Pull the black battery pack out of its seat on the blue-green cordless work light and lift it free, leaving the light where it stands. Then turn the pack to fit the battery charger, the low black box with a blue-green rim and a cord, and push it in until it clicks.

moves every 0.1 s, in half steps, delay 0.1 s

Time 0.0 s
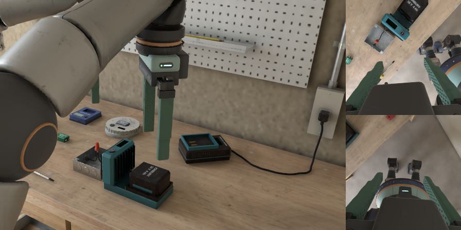C524 R493573374500600499528499404080e464538313 L454587454500600500528500404080e386549444

hold
R500498500
R500494500
R500490500e500488500 L500502500e496494504
R500486500e500480498 Le494488506
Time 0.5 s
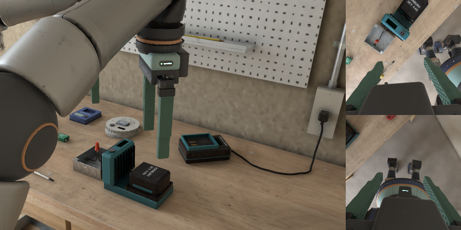C524 R493572374500600499528499404080e464537314 L454587454500600500528500404080e386548445

R500480500e500476498 Le494486506
R500476500e500474500 Le494484506
R500472500e500470500 Le495480508
R500470500e500468500 Le493478510
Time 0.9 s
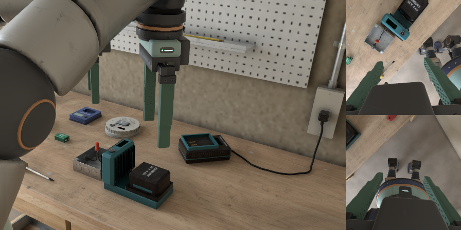C524 R493567373500600499528499404080e464531313 L454587454500600500528500404080e385544446

R500466500e500464500 Le493478510
R500462500e500462500 Le493474510
R500458500e500460500 Le495472512
R500458500e500460500 L500502502e495472512
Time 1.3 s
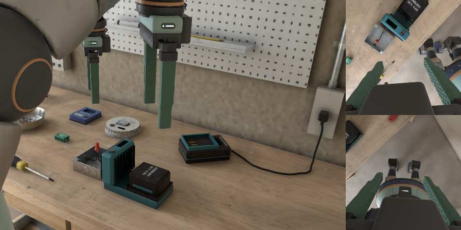C524 R493558373500600499528499404080e464523313 L454587454500600500528500404080e383539449

R500458500e500460502 Le495472512
R500458500e500460502 Le497472512
R500458500e500460502 L500500500e497472510
R500458500e500460500 Le499472510
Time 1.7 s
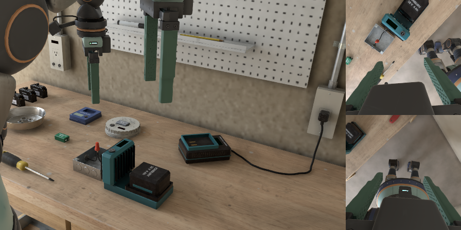C524 R493549373500600499528499404080e464514314 L454587454500600500528500404080e382532451

R500460500e502460500 Le499472510
R500462500e500460500 Le499472510
R500464500e500460498 Le499472510
R500468500e500460498 L500498500e501472510
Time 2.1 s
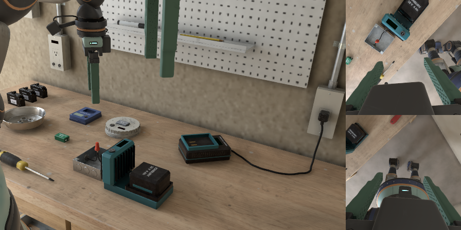C524 R493540373500600499528499404080e464505314 L454587454500600500528500404080e382526453

R500472500e500466498 Le501476508
R500474500e500472500 Le500480506
R500480500e500480500 Le502484504
R500482500e500484500
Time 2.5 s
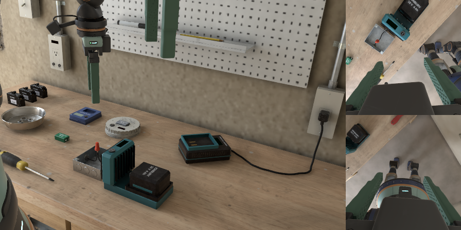C524 R493534374500600499528499404080e464499313 L454587454500600500528500404080e382522455

R500488500e500490500 L500498500
R500494500e500494500
hold
hold
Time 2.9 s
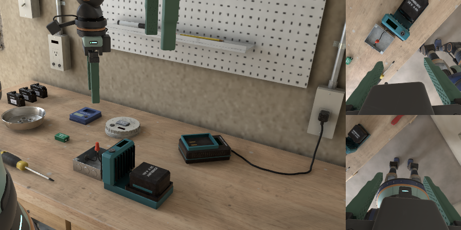C524 R493533374500600499528499404080e464497313 L454587454500600500528500404080e383520455

hold
R500498500 Le501512508
Le499530522
Le500544530
Le502548532
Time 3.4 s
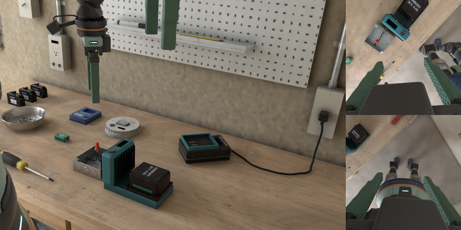C524 R493533374500600499528499404080e464497313 L454587454500600500528500404080e382526459

Le506550532
L496508504e502544524
L489522511e493534512
L479542521500498500500e478526501
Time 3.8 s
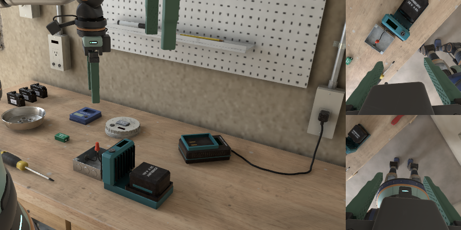C524 R493533374500600499528499404080e464497313 L453588455500600500528500404080e382536464

L472564534
L475584540504482496500
L491598541507452488500
L518590529513432481500e494500496
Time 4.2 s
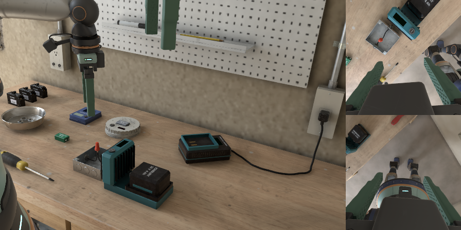C524 R493533374500600499528499404080e464497313 L449604462503600502538500408080e375537461

L551558507517426481500e530526526
L570536492517426483500e557556548
L561518488515440487500e563574548
L545506489513454491500e561600540
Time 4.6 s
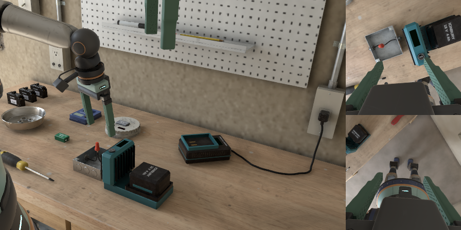C524 R493533374500600499528499404080e464497313 L460616463512598517580501440080e385548469

L536500492512458493500e562638534
L534500492512456493500e579652517
L534502492512460493500e580612503
L531500490512466497500e582576497
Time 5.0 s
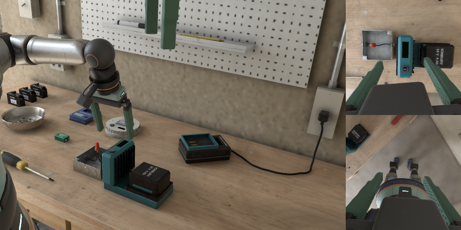C524 R493533374500600499528499404080e464497313 L468616461510595529595500469080e401576473

L527498490512470499500e572530497
L525500490512470499500e562488502
L524500492510470499500e552464505
L525500490510470499500e554460503
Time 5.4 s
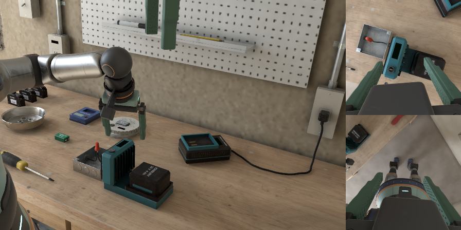C524 R493533374500600499528499404080e464497313 L474616459502592539600501492080e416576473

L529500488510466499500e564450498
L531500488512462501500e574444491
L531498488514458503500e579450483
Re500494496 L533498488514458503500e579456475
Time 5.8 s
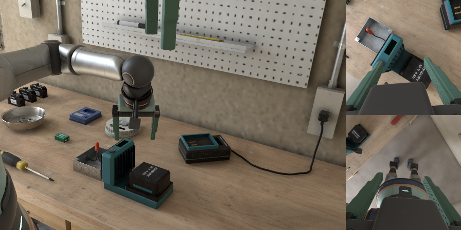C524 R493533374500600499528499404080e464497313 L480616456490588546598501520080e432566471

L537502484514454505500e584458465
L547512477517442509500e605466445
L556522472519432511500e617478424
L546546473519430513500e607498417
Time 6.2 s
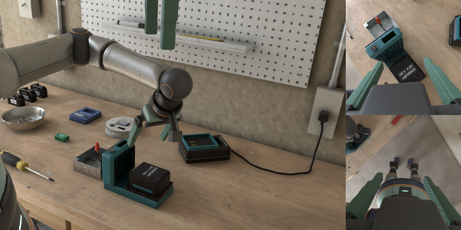C524 R493533374500600499528499404080e464497313 L488617453470582549586501551080e447559464

L531570476515434515500e591520416
L517570485509450511500e562526434
L508550493504472506500e531520460
L500530498502486502500e515514481
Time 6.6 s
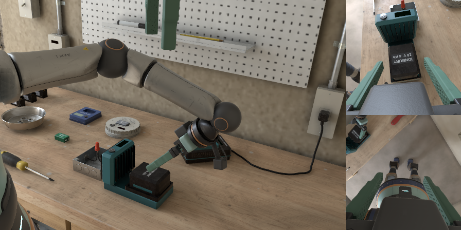C524 R493533374500600499528499404080e464497313 L496631448439571535551500586080e468563444

Le504504496
hold
hold
L486514507500504504500
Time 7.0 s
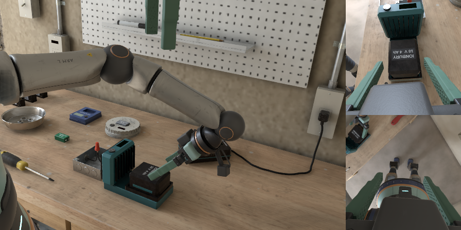C524 R493533374500600499528499404080e464497313 L495633448438571533547500588080e469563444

L473528516500506506500
L463540520500504506500
L461544523
L463542520500502502500
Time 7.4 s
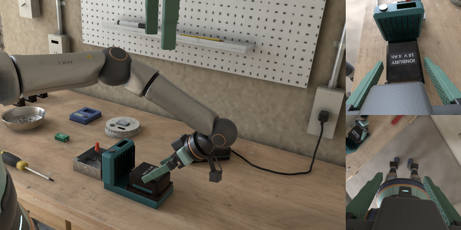C524 R493533374500600499528499404080e464497313 L489640451436568535550502587080e466567448

L471534516500502500495
L483522509500500500500
L492514505
L498508502
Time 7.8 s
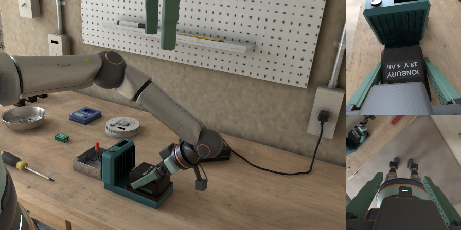C524 R493533374500600499528499404080e464497313 L484646454436568536550502586075e463569450

L500510500
hold
L500508498498500500460
L500508500496500500460
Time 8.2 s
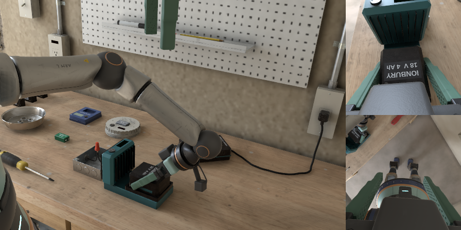C524 R493533373500600499528499404080e464497313 L484646455436568537550500586075e463569450

L500508502496500500460
L500508502496500500490
L500512500496500496490
L502520500493500492490
L502524500489500489500
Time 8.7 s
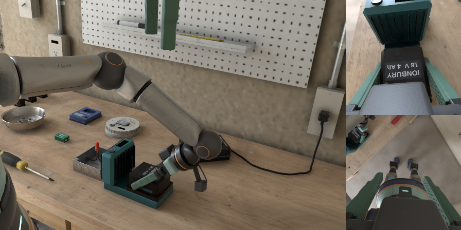C524 R493533373500600499528499404080e464497313 L484646454436568537550501587072e463569450

L504526500487502483500e481488521
L506526498485502479500e479474523
L508526497482502475500e481456523
L508526497484502477500e487458513
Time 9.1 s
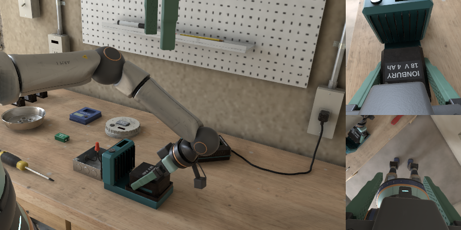C524 R493533373501600499528499404080e465497313 L484646454442574533550500587072e462563452

hold
hold
hold
hold
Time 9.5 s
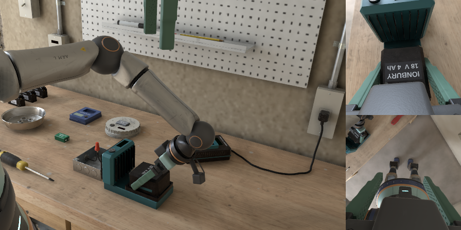C524 R493533373501600499528499404080e464497313 L484646454443576532550500587072e462561452

L504506500496502496500e500482498
L502488500500500498500e505468492
L500470500500500500500e498462496
L502454502500504500500e492466503
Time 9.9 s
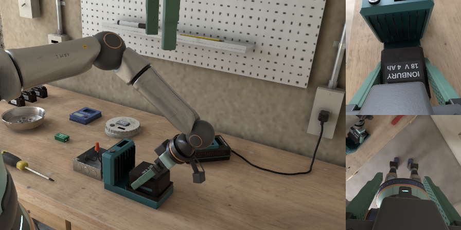C524 R494533374500600499528499404080e465498313 L484644455443576532550500587072e462556451

L513444509500522500500e487472509
L527442522502544502500e490478507
L547460539502560502500e490488507
L559480548502572500500e489504513
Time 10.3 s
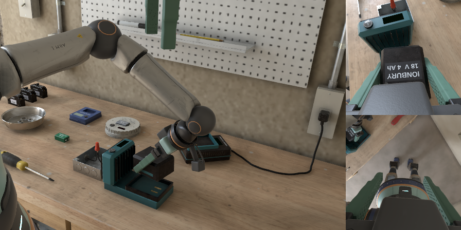C524 R493533374500600499528499404080e464497313 L490634459455575548573500568072e460551453

L559490550502576500500e477510523
L555494547502576500500e468518532
L553496543502576500500e456518539
L553494543502578500500e447514542
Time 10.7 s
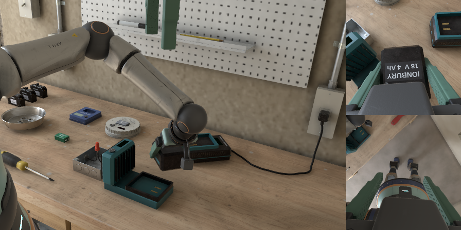C524 R493533374500600499528499404080e465497313 L503633470489574566599500516072e453554459

L551494543502578500500e439512542
L551496541500578500500e429514543
L549496539500578500500e424514539
L547494541502578498500e418508535
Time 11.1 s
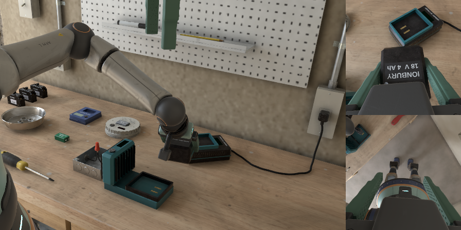C524 R493533374500600499528499404080e465497313 L512632477523574563594501465072e442557466

L545494541502578498500e420514529
L543494541500576498500e431514520
L537496542500566498500
L533494538500556498500
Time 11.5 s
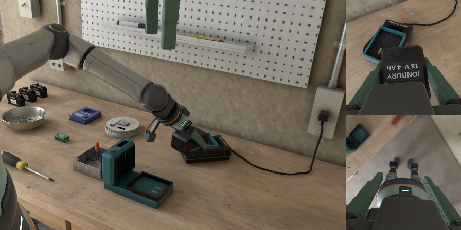C524 R493533374500600499528499404080e465498314 L523632488556573538555500417072e424560473

L528494534500548498500
L526492532500540498500
L522492531500530498500
L513492519502518498500
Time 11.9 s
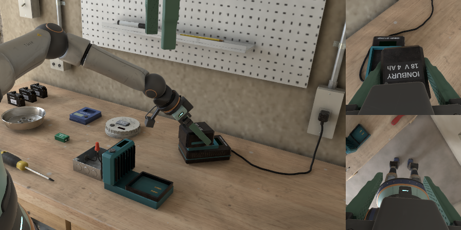C524 R493533374500600499528499404080e465498314 L528632495566573519528499404072e424560473

hold
hold
hold
L503500522496500504500
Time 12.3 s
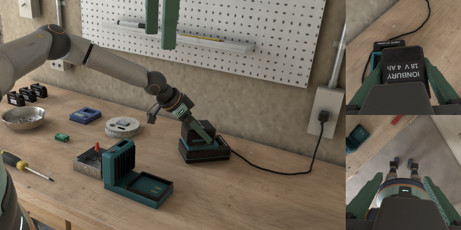C524 R493533374500600499528499404080e465498314 L529632496567573517525500403072e424560473

L509506546492500507500
L511514549490500507500
L509522540490500507500
L505518522
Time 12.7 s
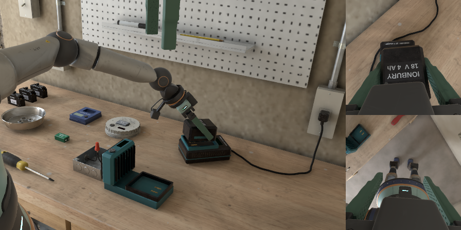C524 R493533374500600499528499404080e465498314 L531636506562577512525495403072e432565471

L503512510
L502504506
L503500508
L502502506506500498500
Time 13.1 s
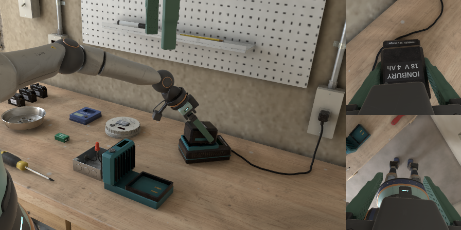C524 R493533374500600499528499404080e465498314 L532638508562577512525495403072e434568470

L500506500512500495500
L498510496512500493500
L496508496510500493500
L496504496
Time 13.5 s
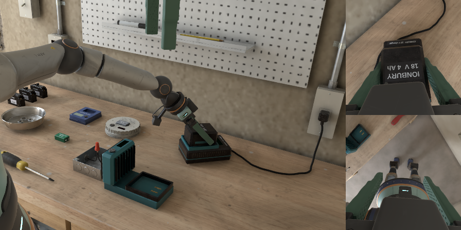C524 R493533374500600499528499404080e465498314 L532640507566573518525501403072e432568471

hold
hold
L498506498500500502510
L498506498500500502505
hold
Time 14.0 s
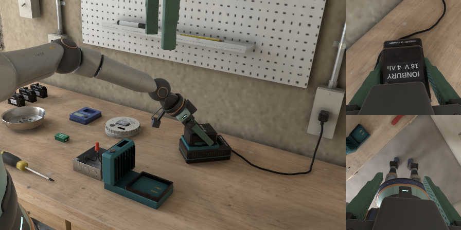C524 R493533374500600499528499404080e465498314 L532640507566572519525502403079e432568471

hold
L498500500
L498490500
L500484502500500500500
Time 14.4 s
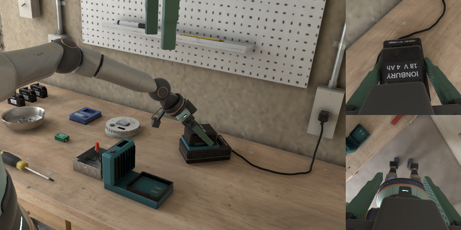C524 R493533374500600499528499404080e465498314 L532639507566573519525502403077e432567471

hold
hold
L500500500
L500500500500500500460
L500498500500500500460
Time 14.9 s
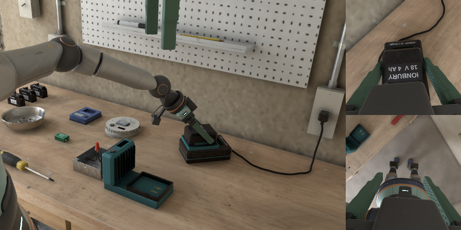C524 R493533374500600499528499404080e465498314 L532638507566573518525502403077e431567471

L500500500500500500460
L500500500500500500490
L500508500500500500490
L500520500500500500490
